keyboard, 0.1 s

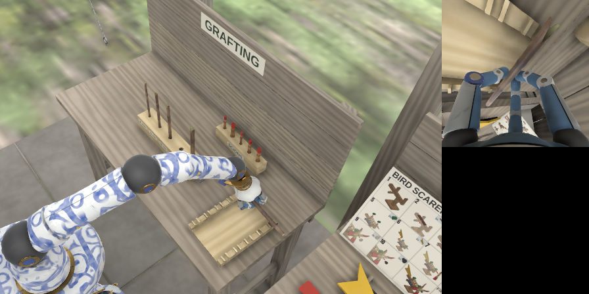R 177 1250 769, 38 92 12, 73 -37 57, 8, tips 0 -21 146, 6 4 145, -6 4 145. Base. Camera 2067, 3 78 63, 100 -4 0

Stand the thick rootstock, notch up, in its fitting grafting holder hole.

> r1 x8
